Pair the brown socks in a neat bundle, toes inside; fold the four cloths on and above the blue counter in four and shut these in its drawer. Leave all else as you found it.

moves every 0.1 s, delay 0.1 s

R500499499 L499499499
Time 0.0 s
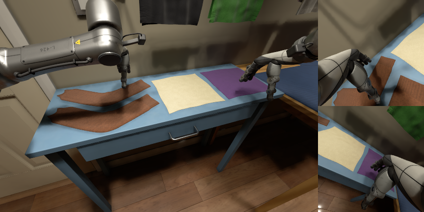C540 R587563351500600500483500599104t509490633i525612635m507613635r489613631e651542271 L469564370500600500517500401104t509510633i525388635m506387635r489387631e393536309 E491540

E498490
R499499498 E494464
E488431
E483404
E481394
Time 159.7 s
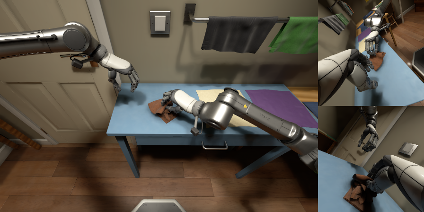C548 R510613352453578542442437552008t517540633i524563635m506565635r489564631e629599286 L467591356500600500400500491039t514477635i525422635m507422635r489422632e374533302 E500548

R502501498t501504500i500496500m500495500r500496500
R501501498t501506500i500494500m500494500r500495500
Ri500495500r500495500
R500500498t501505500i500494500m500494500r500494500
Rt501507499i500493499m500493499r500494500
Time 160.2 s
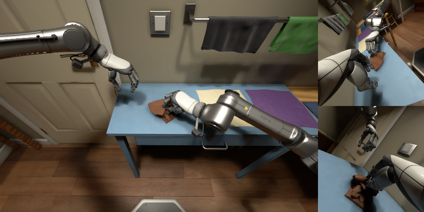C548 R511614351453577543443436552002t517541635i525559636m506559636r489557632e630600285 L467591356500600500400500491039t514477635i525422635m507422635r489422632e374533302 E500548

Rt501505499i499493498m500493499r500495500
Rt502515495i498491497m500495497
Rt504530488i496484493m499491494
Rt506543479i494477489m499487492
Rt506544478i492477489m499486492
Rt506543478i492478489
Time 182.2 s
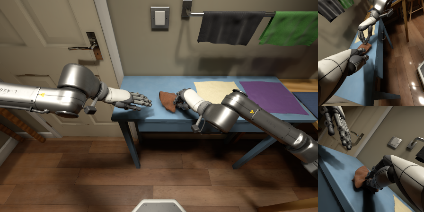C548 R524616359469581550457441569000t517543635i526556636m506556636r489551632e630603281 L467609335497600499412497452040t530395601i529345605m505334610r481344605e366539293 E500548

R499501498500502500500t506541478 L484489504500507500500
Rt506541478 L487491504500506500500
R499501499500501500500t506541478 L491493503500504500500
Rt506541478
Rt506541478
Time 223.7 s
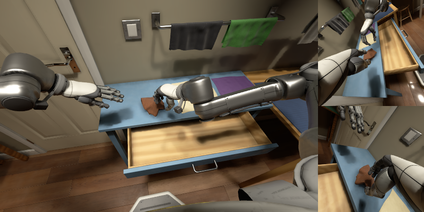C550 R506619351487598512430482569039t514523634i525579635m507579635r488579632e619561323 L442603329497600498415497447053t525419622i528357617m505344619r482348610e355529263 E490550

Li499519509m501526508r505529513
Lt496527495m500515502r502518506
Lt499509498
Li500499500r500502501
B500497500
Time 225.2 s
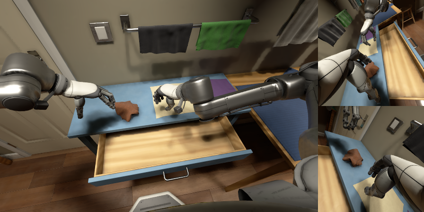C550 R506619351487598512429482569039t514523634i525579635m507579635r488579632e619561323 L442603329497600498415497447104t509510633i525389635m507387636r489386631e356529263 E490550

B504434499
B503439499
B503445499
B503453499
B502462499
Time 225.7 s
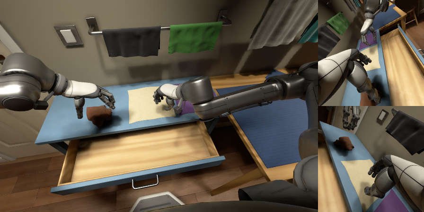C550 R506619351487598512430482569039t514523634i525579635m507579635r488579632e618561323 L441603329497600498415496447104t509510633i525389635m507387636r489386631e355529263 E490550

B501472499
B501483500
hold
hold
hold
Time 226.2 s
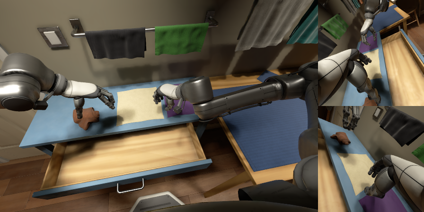C550 R505619351487598512430482569039t514523634i525579635m507579635r488579632e617561324 L441602329497600498415496447104t509510633i525389635m507387636r489386631e354529263 E490550

hold
hold
hold
E509497
E526492
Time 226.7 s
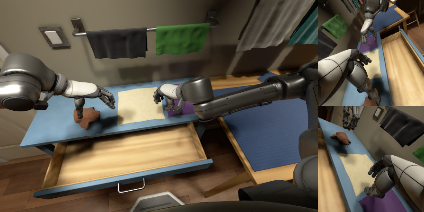C550 R506619351487598512429482569039t514523634i525579635m507579635r488579632e618561324 L442603329497600498415497447104t509510633i525389635m507387636r489386631e355529263 E490550

E541488
E540488
hold
hold
hold
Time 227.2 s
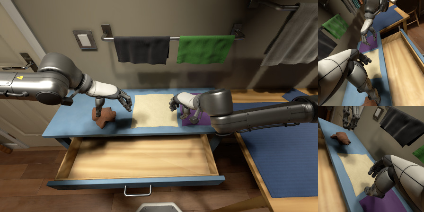C547 R525620349489598514441482579039t514523634i525579635m507579635r488579632e632562304 L458604337497600499408497461104t509510633i525389635m507387636r489386631e362530285 E499547

hold
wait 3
L501501500500499500500t500497501r500503500
R500500499 L502504501500498500500t500491502i500502501m500502500r500505500
R500501500499499499500 L503506501500497500500t500498501i500499500r500501500
R501502500 L504506502501496499500t500497500i500503500m500505500r500502500
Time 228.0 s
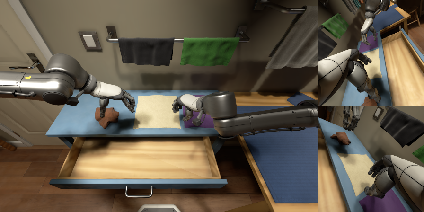C547 R527620348489598514442482580039t514523634i525579635m507579635r488579632e633562302 L460605338497600499408497461102t509507634i525390636m507388636r489389631e363531288 E500547

R501502499499499499500 L504507502501495499500t500499499r500504500
R501503499499499499500 L504508502501495499500t501497500m500504500r500505500
R500503500499499499500 L505508502501495500500t501497500m500505500r500505500
R500503500499499499500 L505509503501495500500t501496500i500497498r500505500
R501503500498499499500 L505510503501495499500i500501498m500505500r500504500
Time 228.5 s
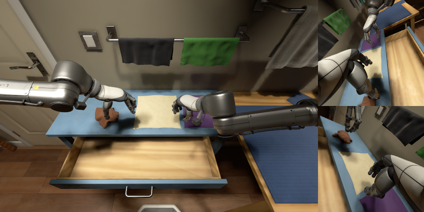C547 R527622348491599512440485579039t514523634i525579635m507579635r488579632e632561303 L462609339498600499412498453091t510502634i525397637m506394635r489395631e364536290 E500547

R501504500498499499500 L505511503501495499500t501496500i500502498m500505500r500504500
R501504500499499499500 L505511503500494499500t501497500i500491498m500505500r500503500
R501504499499498499500 L505511503500494499500t500491500i500497500
R501505499499498499500 L505512504501494499500t501479499i500509501m500506499
R500505500498499499500 L505512504501494499500t500499500i500503500m500502500r500503500
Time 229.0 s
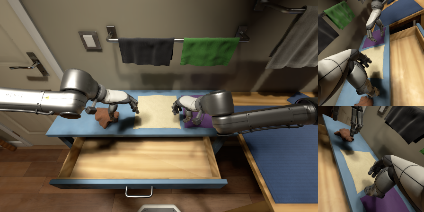C547 R527625349493599509438488578039t514523634i525579635m507579635r488579632e632560303 L464615342500600500417499445083t511495634i525391636m506401635r489401631e365544293 E500547

R500505500498499499500 L505512503501495499500t500503500i501499498m500504500r500505500
R501505500499499499500i500501500 L505513503501495500500t499505500i500500498m500504500r500505500
R501506499499499499500i501500500 L505513503501494500500t500499500i500507499m500505500r500505500
R500506499499499499500 L505512503501494499500t501497500i500509499m500504500r500505500
R500506500499499499500i500499500 L504513503501495499500t501497500i500510500m500503500r500505500
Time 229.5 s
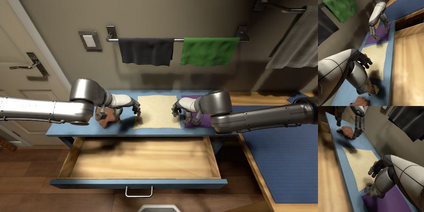C547 R528628349495600506436492577040t514523634i525579635m507579635r488579632e631561304 L467622344500600501423501436069t512490634i525402636m506408635r489407631e367553295 E500547

R500506500499499499500 L504513503501496499500t500491500i500503501m500503500
R500506500499499499500 L504512502501496500500t501479497i499508500m500507499r500503500
R501506499499499499500 L504512502500496500500t500500499i500502500m500502500e506513505
R501506499499499499500 L504512502500496499500t499503500i500502499m500503500r500504500e505511504
R501506499499499499500 L503512501501496499500t499505501i501503500m500503501r500505500
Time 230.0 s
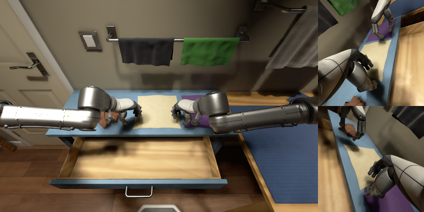C547 R528632349496600504435495576039t514523634i525578635m507579635r488579632e630562305 L469629346501600502429502430045t514475633i524413636m506415635r489413631e369562297 E500547

R500506499 L502511501501497500500t500498501i500505500m500504500r500505500
R500506499t500499500i500501500 L502510501t501496500i500505500m500505500r500505500
R500507500i500500501 L502510500500499500500t501496500i500505500r500504500
R500507499 L501510499t500498500i500502500m500501500
R500507499t500500501i500499500 L500509499t501487498i500507499m500503499
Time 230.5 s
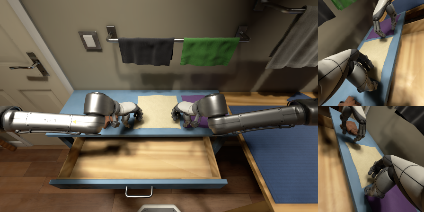C547 R528636349497600503434496575040t514523634i525579635m507579635r488579632e629564305 L470635347502600502432503427043t514478634i525418635m506420635r489420631e371568297 E500547

R500507499 L500509499t500499500i500502500m500501500
R500508499 L500509499t500493499i500505499m500503500
R500509499 L500509499t499506501i500499501m500499501
R500509499e498502502 L500509499i500499500
R500508499e497503502 L500508499
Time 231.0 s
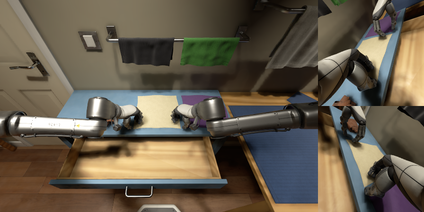C547 R528640349497600503434496575040t514523635i525578635m507579635r488579632e629567305 L470640347502600502432503427032t515472633i525424635m506423635r489421631e371572297 E500547

R500506499 L500506499i500499500
R500505499 L500504499
R500503499 L501502499
hold
hold
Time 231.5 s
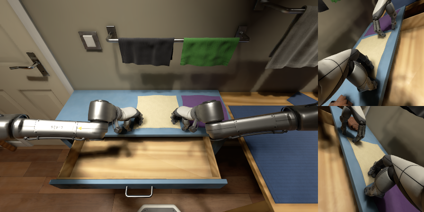C547 R528643349497600503434496575040t514522635i525578635m507579635r488579632e628569305 L470643348502600502432503427039t514477634i525421635m506421636r489421631e372574296 E500547

Rt500501499
hold
R501502499500500500500 L500501499
R500502499t500502500i500498500m500498500r500498499 Lt500498500i500502500m500502500r500502500
R500502500t500502500m500499500 L500502500t500496500r500505500
R499502501t501510499i499494499m500497499r500497500 L501502501t501490498i500505499m500503499r500506500
R499502501t502522495i499488497m500494498 L502502501501499499500t502479495i499511497m500506498r500505500
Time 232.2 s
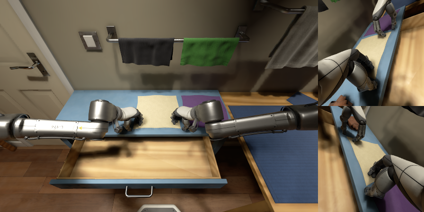C547 R528644350498600503434497575038t514523634i525576635m507577635r488577631e628569306 L471643348502600502432503427038t514477634i525423635m506423636r489424631e372574297 E500547

R498502502t502526493i499487496m500493498r500496500 L502501502t502477494i499511497m500506498
Rt502527490i499485496m500491498r500494500 L501500501t502475491i499514496m500508498r500502500
R499499500t501517494i499489497m500492499r500493500 L501499500t501478491i499514496m500509498r500503500
R499499500501500501500t499510497i499492498m500494499r500494500 L502499500t500486494m500508498r500504500
R499499500t498505499i499493498m499495499r500494500 L502499501501500500500t499495499i499507499m500505500r500505500
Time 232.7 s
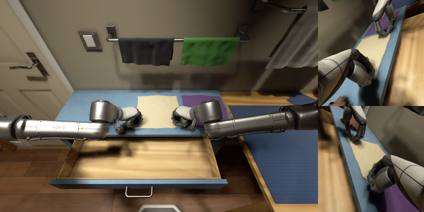C547 R527644350497600503434496575000t520553626i524561632m507566632r488569631e627569306 L472644348503600503433504426000t520447626i524438632m506435632r489430631e372575296 E500547

R499499501t498502500i500493498m500497500r500495500 L502499501t496520508i501492503m500495503r499500500
R498499501t498500501i500493499m500498501r500495500 L501499501501500499500t496518508i501495503m500496504r500501500
R498499501501500500500t498499501i500494499 L501499501m500497502
R498499501501500501500t498501501i499493499m500498501r500497500 L501501500t499505502i500498501
R499500501501500501500t499501500r500497500 L501501501i500503500m500502500r500502500
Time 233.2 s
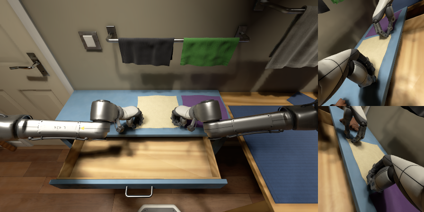C547 R526644351497600504434495575000t519550629i524560634m506562633r488562631e627570306 L472643350504600504433505426012t517461634i525433635m506433635r489433631e373576297 E500547

R499500501t499504499i499493498m500498500r500497500 L501502501501500499500t500494498i499505498m500502499r500505500
R499500501501500501500t499506498i499492497m500497499r500497500 L501502501t502483494i499510497m500505498
R498500501t500509497i499491496m500497499 L501502500501500499500t500501500i500500501m500501500r500501500
R499500500501500501500t500514494i498487495m500496499 Lt499505503i501500502m500503501r500502500
Rt500513494r500499500 Lt498508503m500500501
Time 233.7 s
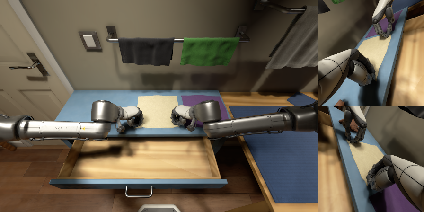C547 R526644352495600505434493575000t519551629i525559634m506558633r488558632e627571306 L473644350505600505433507426001t518455632i524439634m506437634r489437631e373577297 E500547

Rt500511495i497488495r500499500 Lt500492498i499505498m500503499r500504500
Rt500509497i498489496r500498500 L500501499t502478491i498514494m500507497r500504500
Rt501518491i497483493m499495498 Lt503470485i497518492m500510496
Rt502521489i497481492m499494498 Lt503474485r500502500
Rt502522488i496480491m500494498r500499500 Lt503474486i497518492m500506498r500502500
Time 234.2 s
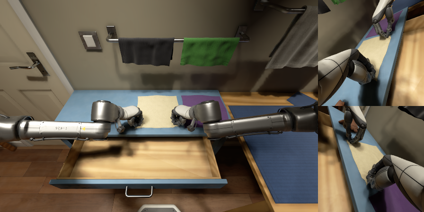C547 R526644352494600506434492575000t519553629i525560635m506555632r489556632e627572305 L473644351505600505433507426000t519449631i524441634m506444632r489442631e373577297 E500547

Rt502521488r500499500 Lt502475486
Rt502521489i494480491m500496499r500498500 Lt498510504i500499501m500496503
Rt501520489m500496498 Lt498508504i497502501m500499503r500504500
Rt501520489r500498500 Lt499505504i497504501m500501502r500505500
Rt502521488i495477489 Lt500500502i499506500m500504501
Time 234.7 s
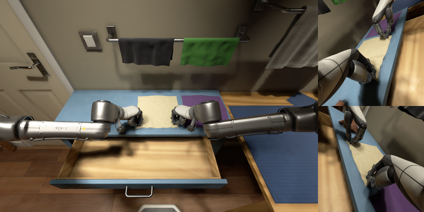C547 R525644352494600506434492575000t520556629i525561636m506551632r489554632e627572305 L473644351505600505433507426000t518453633i526441636m507444635r489446632e373577297 E500547

Rt502521488i496476489 Lt500497501i500507499m500505500
Rt502521488m499497499 Lt501490496i498509496m500504498
Rt502520488 Lt503475489i495517493m499508496
Rt502520488r500499500 Lt505462480i493524489m499511494
Rt502520488 Lt505463479i494525488m499511494
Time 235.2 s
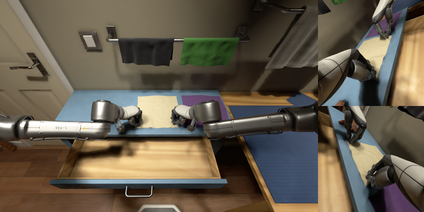C547 R526644353494600506434492575000t520556629i526560636m506550631r489553632e627572305 L473643351505600505433507426000t518451634i524443636m506448635r489449631e373577297 E500547

Rt502520488m500498499 Lt505464480
Rt502520488 Lt505464480
Rt501519489i494478490 Lt504465481i493524489m498508495
R500499499t500510495i496484493m500502501r500503500 L500499499t502477489i495516493m498503497r500497500
R500496499t498494503i496494498m501508504r500507500 L500496499t500493497i497507497m498500500
R500493499t497483505i497502499m501512504r500508500 L500493499t499506500i500498499m499493501r500493500
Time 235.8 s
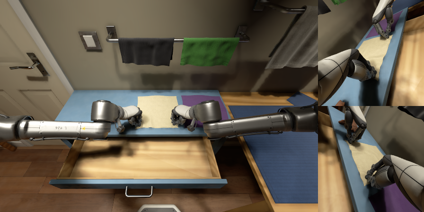C547 R526644352494600506434492575000t520557629i529559635m506549631r489552632e627572305 L473643351505600505433507426000t518450634i525444636m508450634r489448631e373577297 E500547

R500492499t497485505i498500500m501509503r500506500 L500492499t499504501i500503499m500495502r500498500
R500493499t497485504i499502500m500508502r500506500 L500492499t499506501i500500499m500492502r500496500
R500494499t499494501r500503500 L500494499t499505501m500494502r500498500
R500496498t499495500i499505500m500505500r500505500 L500496499t499507500i500497499m500492501r500495500
R500497498500501500500t500499500i500501500m500501500r500501500 L500497498501498500500t500501500i500500499m500499500r500499500
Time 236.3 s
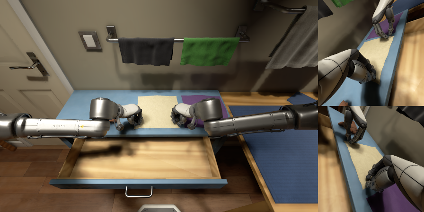C547 R525640352494600506434492575007t517539634i525562636m506562635r489563631e627569306 L473640350505600505433507426000t517456635i525442636m506443635r489442631e373575297 E500547

R500497498501503500500t499496500i500504500m500503500r500504500 L500498498501497499500t499504500i500497500m500497500r500497500
R500497497501504500500t500498500i500502500r500502500 L500498497501496499500t500502500
R500498496501505500500t499495500i500505500m500505500r500505500 L500497497501495500500t499505500i500494501m500495500r500495500
R500498496502506501500t500499500i500501500m500501500r500501500 L501498496501494500500t500501500i500499500m500499500r500499500
R500498496502506501500t499496500i500504500m500504500r500504500 L501499496502493499500t499504500i500497500m500496500r500496500
